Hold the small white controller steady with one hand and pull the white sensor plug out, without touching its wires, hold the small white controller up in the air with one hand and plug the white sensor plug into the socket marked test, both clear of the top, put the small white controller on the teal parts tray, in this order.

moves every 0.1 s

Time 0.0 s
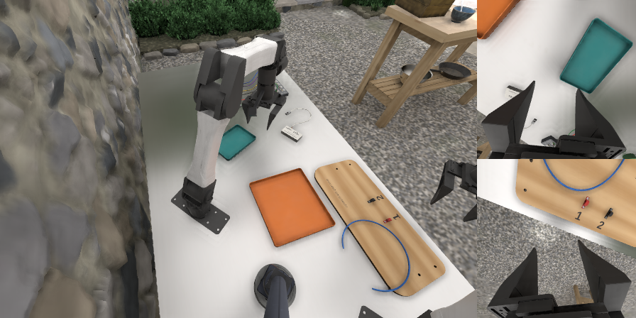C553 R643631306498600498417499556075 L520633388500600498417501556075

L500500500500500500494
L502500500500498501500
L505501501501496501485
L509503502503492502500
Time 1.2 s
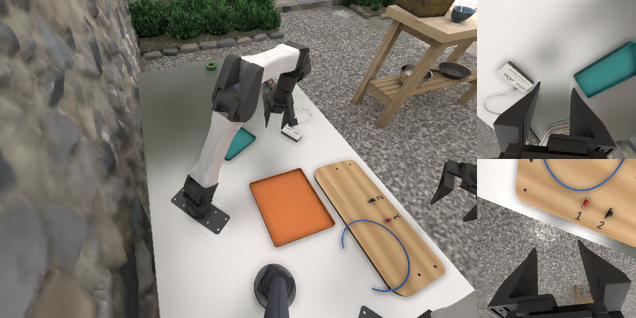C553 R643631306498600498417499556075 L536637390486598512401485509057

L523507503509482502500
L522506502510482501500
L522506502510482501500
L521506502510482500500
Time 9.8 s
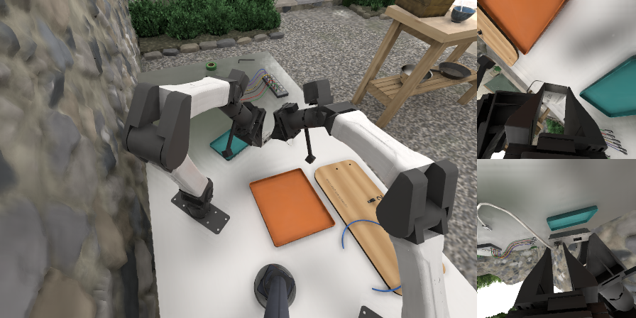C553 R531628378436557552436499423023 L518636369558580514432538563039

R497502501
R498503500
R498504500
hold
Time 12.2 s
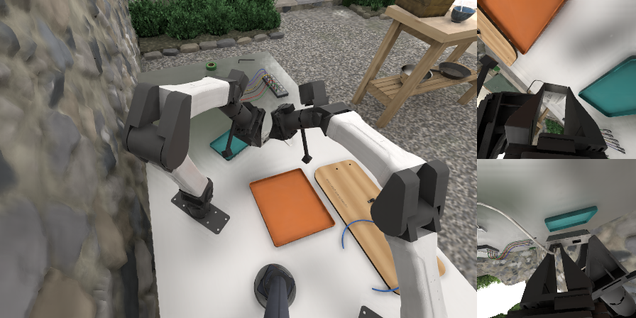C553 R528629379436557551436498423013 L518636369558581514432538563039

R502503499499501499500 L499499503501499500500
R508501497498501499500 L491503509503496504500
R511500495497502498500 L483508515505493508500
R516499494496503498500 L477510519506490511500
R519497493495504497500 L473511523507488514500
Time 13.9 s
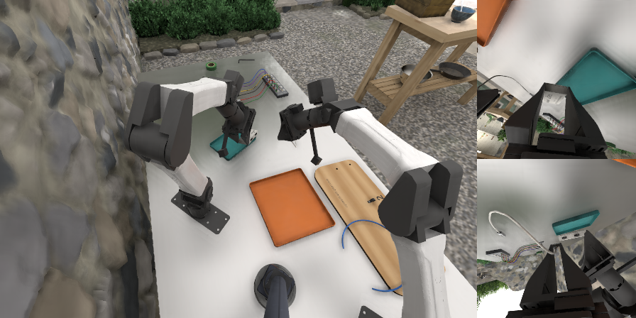C553 R536629376440562550432495426013 L506641376538588528417519553039

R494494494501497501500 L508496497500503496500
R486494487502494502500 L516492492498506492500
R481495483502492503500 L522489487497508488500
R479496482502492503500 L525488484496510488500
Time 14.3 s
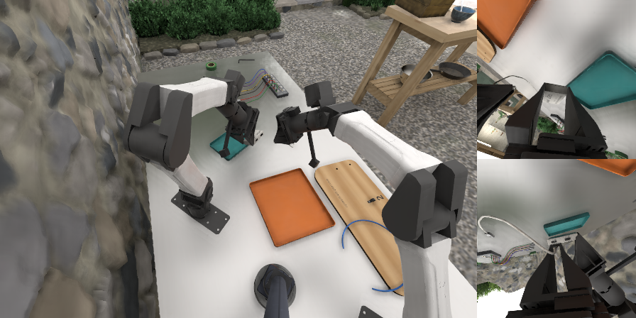C553 R531629372435560546438494421013 L513639373549584522424529558039

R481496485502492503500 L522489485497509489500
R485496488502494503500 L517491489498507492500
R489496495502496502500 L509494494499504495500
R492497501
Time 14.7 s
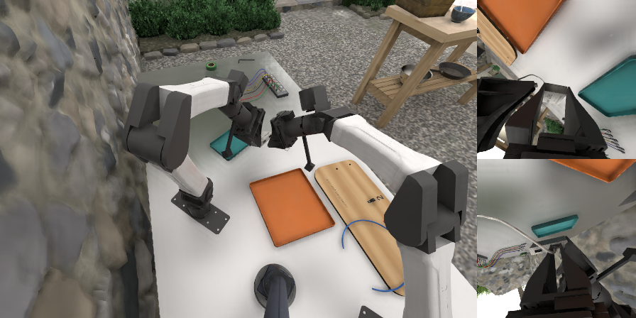C553 R526629368431558543444494417013 L518636369558580515432538562039

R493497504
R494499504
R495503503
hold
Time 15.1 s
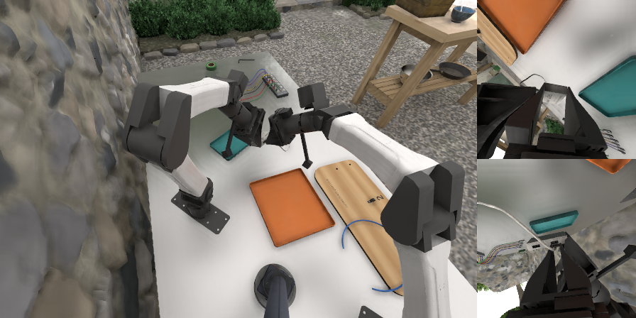C553 R524628370430557544444495417013 L518636369558580515432538562039

hold
R498504499
hold
hold
hold
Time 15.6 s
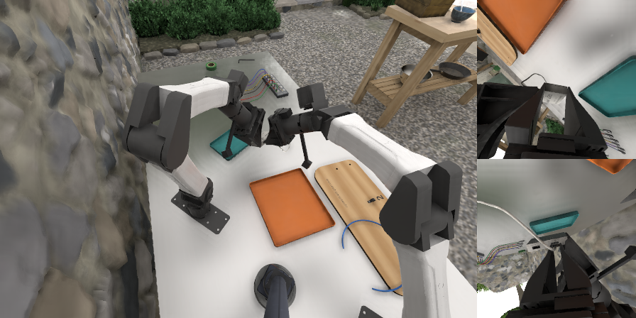C553 R524628370430557543444495417013 L518636369558580515432538562039

R498505501495499495500
R498506502492498491500
R498505501494499493500
R499505498
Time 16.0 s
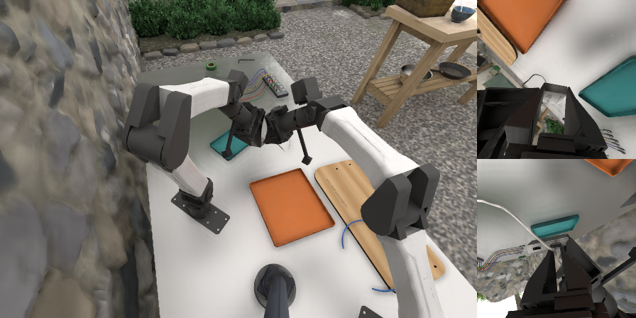C553 R524629371434564539445494417013 L518636369558580515432538562039

hold
hold
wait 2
R499504500
hold
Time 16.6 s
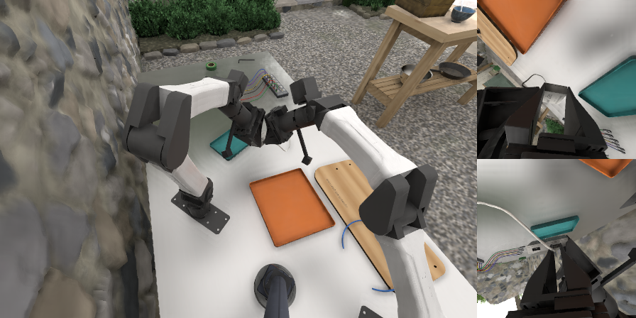C553 R524629371434565538445494417013 L518636369558580515432538562039

R499503500499500499500
R499503499
hold
hold
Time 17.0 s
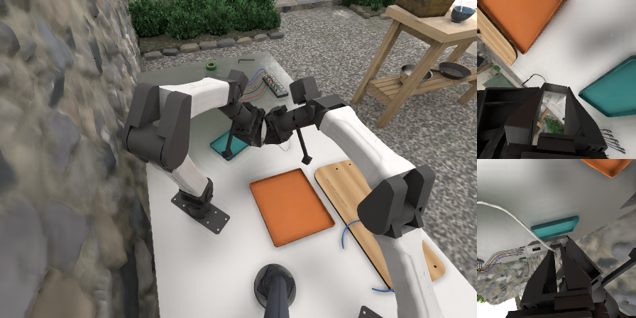C553 R523629371434565538445494417013 L518636369558580515432538562039

R499504500499499499500
R498504500499499498500 L502497499
R495503500500499499500 L503497498500501498500
R496503501 L505496497500502497500
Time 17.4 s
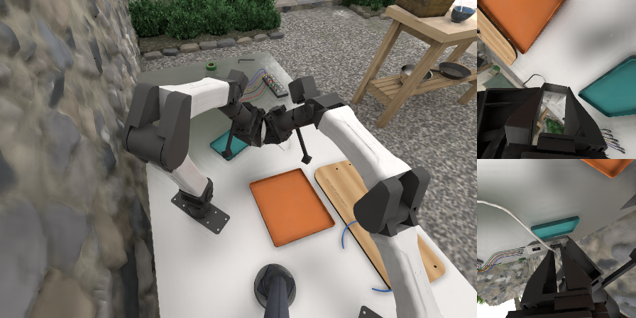C553 R523629371435566538445494416013 L518636369558580515432538562039

R495504502501499500500 L506495496499503496500
R494504502 L507495495
R494504502 L508494494498503496500
hold
hold
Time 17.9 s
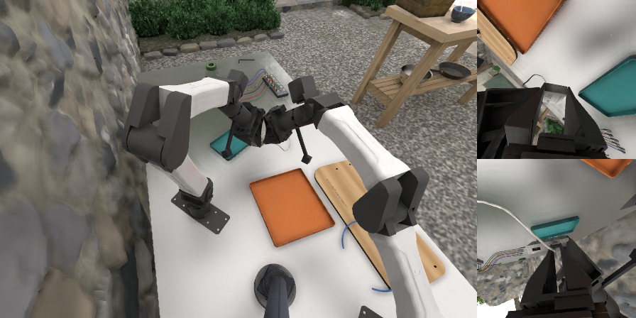C553 R523629371435566538445494416013 L518636369558580515432538563039

hold
R490499508505498502500 L510494486495505494500
R489495514509498502500 L513493478492506492500
R494494521511500502500 L511495471488506493500
R501495527513503500500 L509497466486507494500
R501495529513503500500 L508497464485507495500
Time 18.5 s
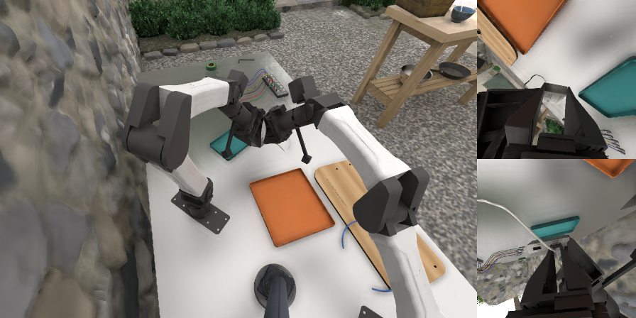C553 R524629372436566539445495417013 L518636368558580513432539562039

R499495528513503500500 L509496464486507494500
R496497525513507499500 L511493467487508492500
R492501520512510498500 L514490471489508491500
R489502517511508500500 L517487472490508489500
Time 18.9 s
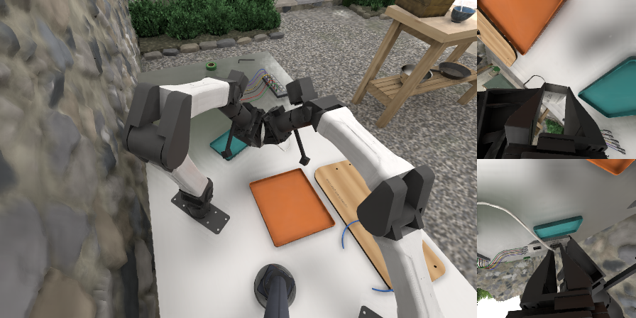C553 R523629371440567544439498421013 L518637368558580514432538563039

R484504513509502502500 L520484474491509487500
R482504512508498502500 L521483475
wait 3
R477504512508497503500 L526479470490510484500
R470504511509495505500 L530475466489512481500
R467504512510493506500 L533472462487514479500
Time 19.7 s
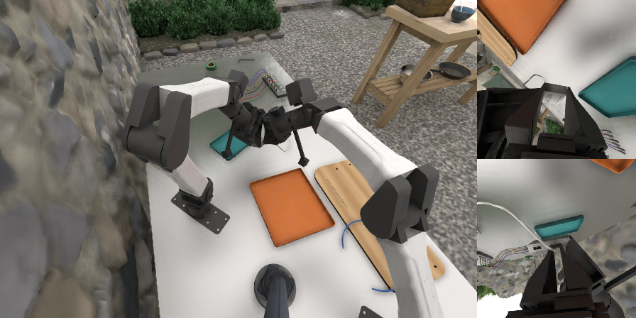C553 R522629371440566545439498421013 L518636368558580514432538563039

R465504513511491507500 L536469458486516477500
R462504514512494507500 L538467455484517475500
R459503514514496508500 L539465452483518474500
R458503514515493510500 L540463450483519473500
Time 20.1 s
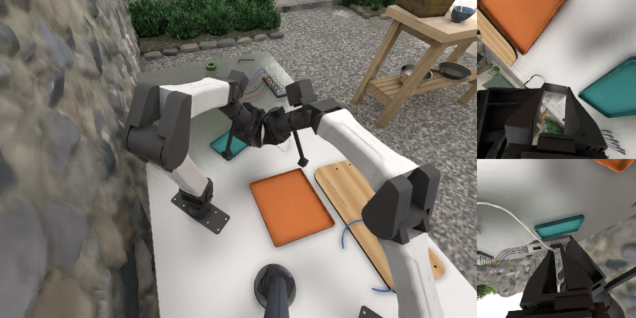C553 R522629371440565547437498422013 L519636368559580513433539563039

R457503514515488511500 L541461448482519472500
R456503514514490509500 L542461448
R456502514514494507500 L541461448482519472500
L541461448
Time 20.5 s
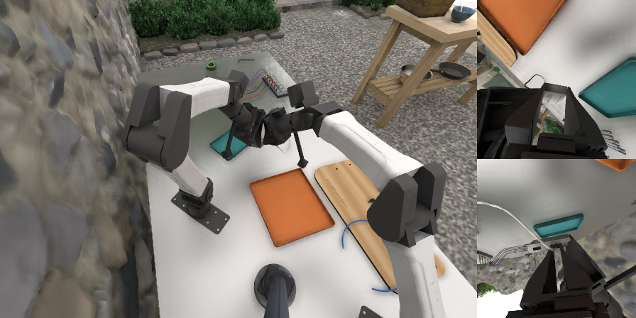C553 R522629371438563547438498422013 L519636368559580513433539563039

R458502515514492507500
R458502515514490508500
hold
hold
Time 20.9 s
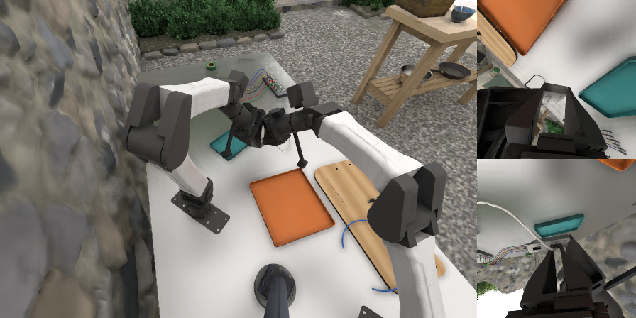C553 R522629371438563548438498422013 L519636368559580513433539563039

R458500514516491510500
R458499513517491512500
R459499512518490513500
R460499511518490512500
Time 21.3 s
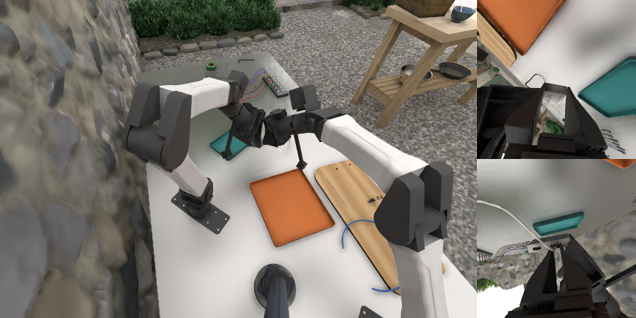C553 R522629372436559549438498422013 L519636368558580514432538563039

R460499511516491508500
R460499511513493505500
R460499512511493503500
R461499512510492502500 L543461448481519471500
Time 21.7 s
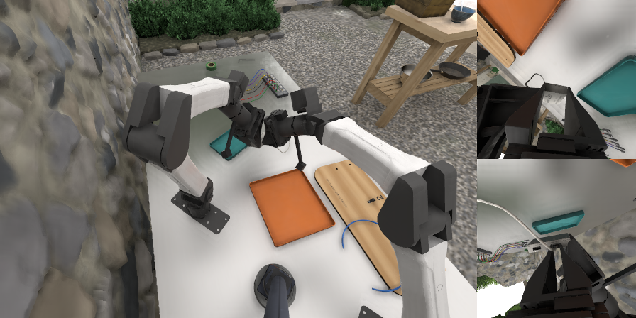C553 R521630372435557550438498422013 L518637368558581514432537563039

R468499510509493502500 L537467457484516475500
R476500507507495502500 L530475467488512480500
R484502504505497501500 L522483477491508486500
R491503501502498500500 L514489487495505490500
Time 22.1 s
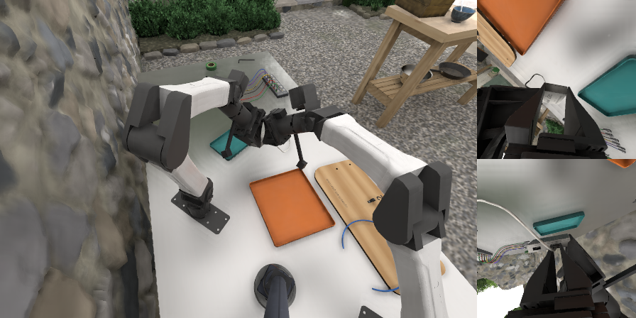C553 R522629372436560549438498422013 L518637369557581514432537563039

R499503498500499498500 L506494496498501495500
R505502495498501497500 L499498504501498499500
R508502493496501497500 L495500508502497501500
R510502492496502497500 L494501509503497502500
L494501509503497503500
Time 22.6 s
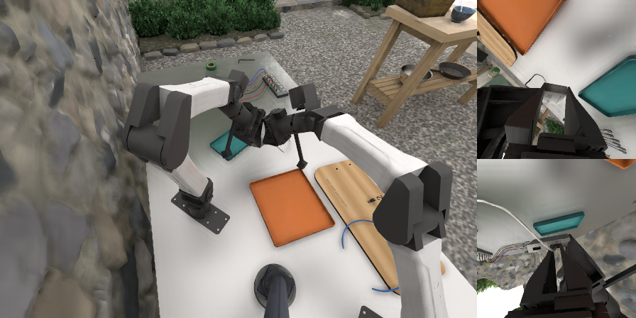C553 R523629372437560549437498422013 L517637369556581515431536563039

hold
hold
R503502494497500497500 L500498505502498500500
R500502496498500498510 L504496501500500497500
R501502498499500499506 L503496501
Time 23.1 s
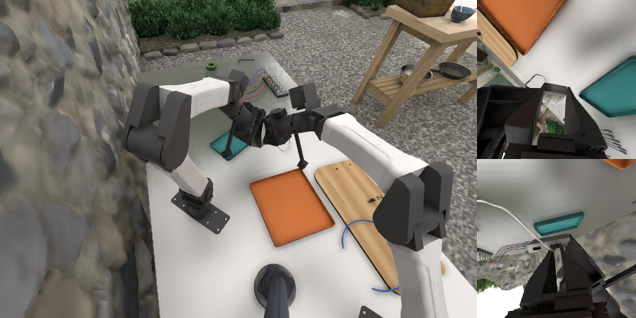C553 R523629371437561549438498422014 L518636368557581514432538563039

R502502499
R503501498 L502497502
R502497496 L501497503
R507488494 L497498506503499500500
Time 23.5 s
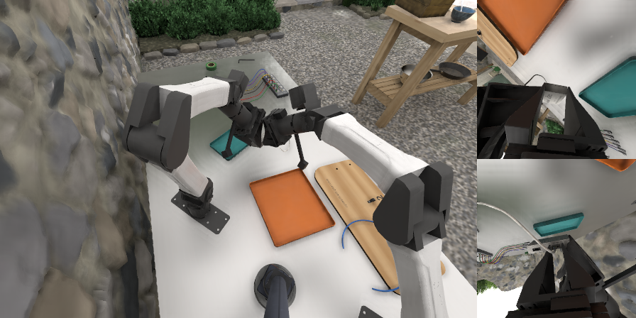C553 R524629371437561548438498422019 L518636368558581514432538562039

R514478493500500499506 L492500511505499502500
R524471493500502499500 L483502519509498505500
R534470494499505499514 L474504527511496507500
R543478495496508499500 L468506533513495510500
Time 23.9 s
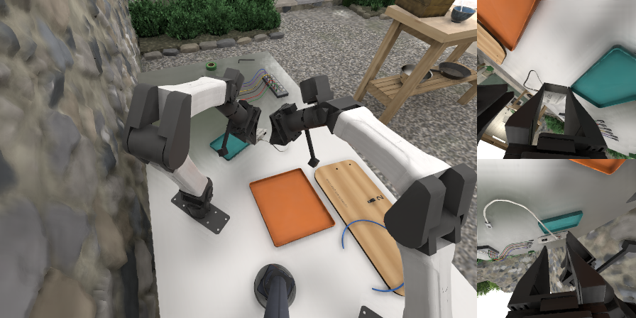C553 R532622368440563549435497424038 L511637375552582523428528563039

R550489495493511498517 L464508535513494512500
R553500495491514497500 L465509533512495512500
R555505495490515497514 L468509530510495511500
R553506495491515497500 L475507524508496509500
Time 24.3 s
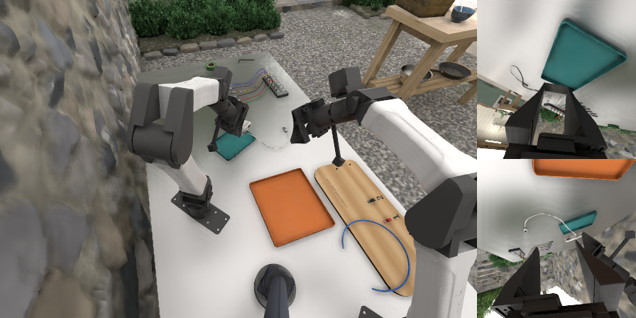C553 R552621367451571551423492436069 L498641387536584540421505561039

R549505496492514497505 L483505517505497507500
R537502496494511498500 L491502509
R526499497496507499500 L496501504
R515497499498504499500 L499499503502500500500
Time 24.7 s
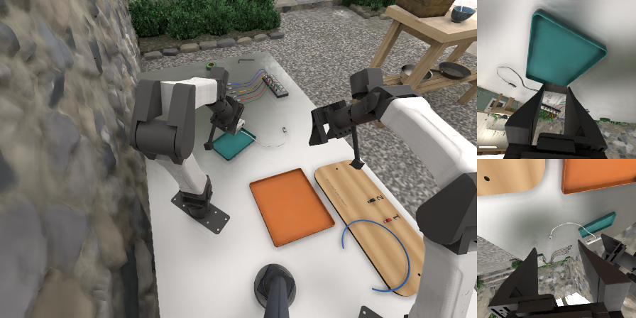C553 R568624366461577550414489449074 L493642391530585543419498559039

hold
hold
hold
L499503501501500501500
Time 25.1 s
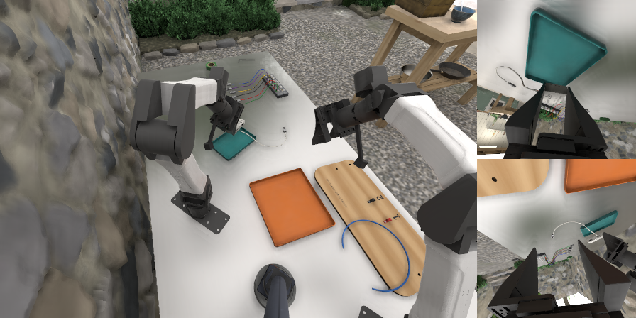C553 R569623366461577551414490450074 L493642391530585544419498559039

L499507500502501502500
L499512499502502503500
L500516499502502503500
L500519499502502503500
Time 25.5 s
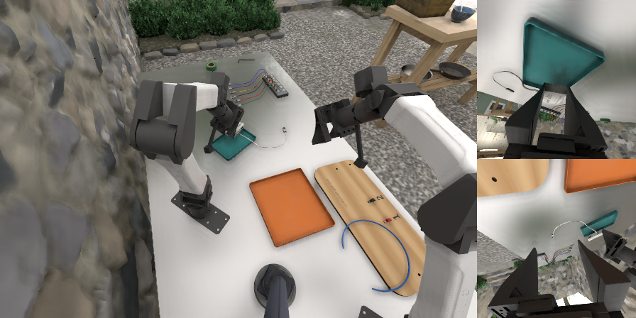C553 R569622366461577551414490450074 L493647390527585545420495560039

L499519499
L499516500
L499513502
L499509502
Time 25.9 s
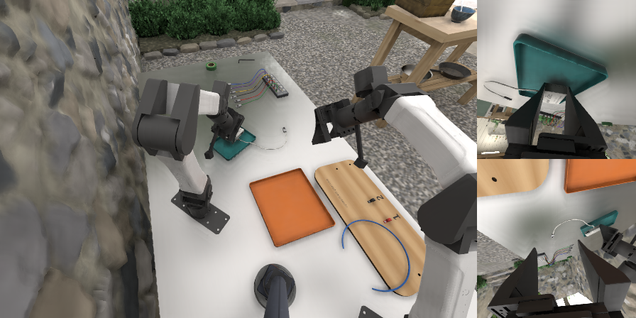C553 R569622366461577551414490450074 L492653390527585545421493560039

L499507501
hold
hold
hold
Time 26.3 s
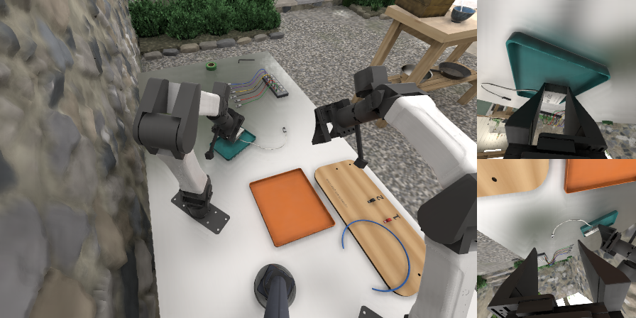C553 R569622366461577551414490450074 L492654391527584547421492560039

L498503497499499501510
L498501497
L498501498
L499500499499500500500
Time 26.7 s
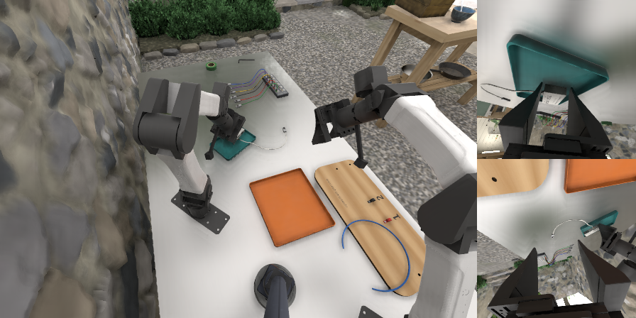C553 R569622366461577551414490450074 L492654391526585546421492560049

L499495499
L499487499499500500505
L499475500500500500500
L500464501501500500513
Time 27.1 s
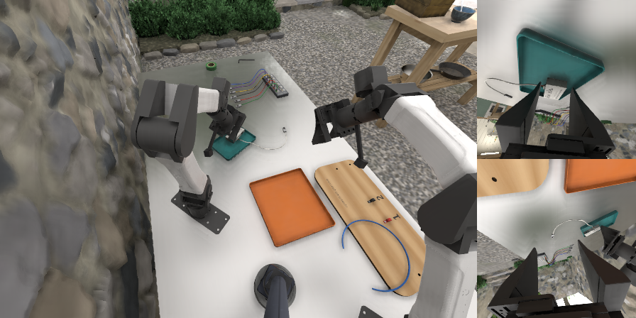C553 R569622366461577551414490450074 L492648390526585545421493560065

L501457501
L500456501501500500508
L499463500
L499473499
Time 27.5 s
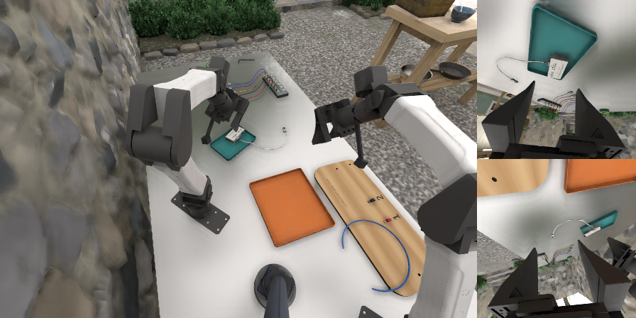C553 R569622366461577551414490450074 L492633390526585546421492560075

L500486499
hold
L500496500
hold
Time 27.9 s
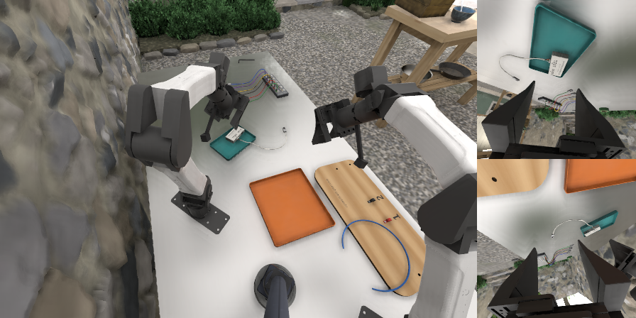C553 R569622366461577551414490450074 L492631390526585545421492560075

hold
hold
hold
hold
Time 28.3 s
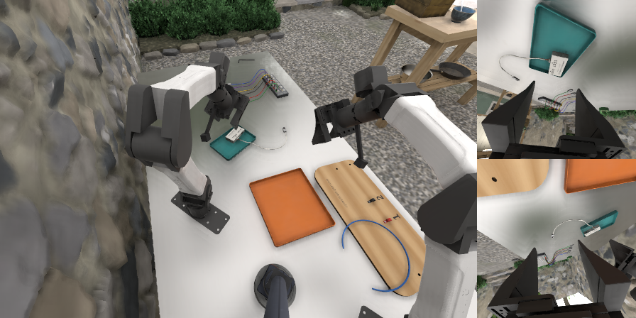C553 R569622366461577551414490450074 L492631390526585545421492560075

hold
hold
hold
hold
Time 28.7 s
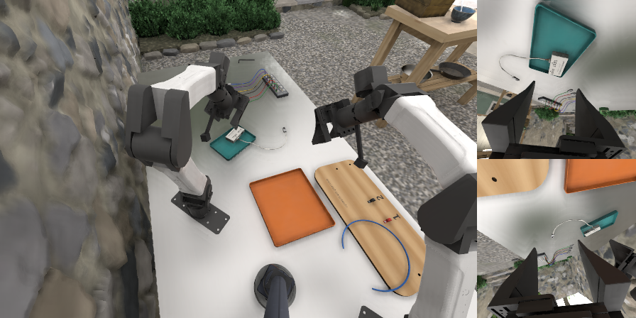C553 R569622366461577551414490450074 L492631390526585545421492560075

done
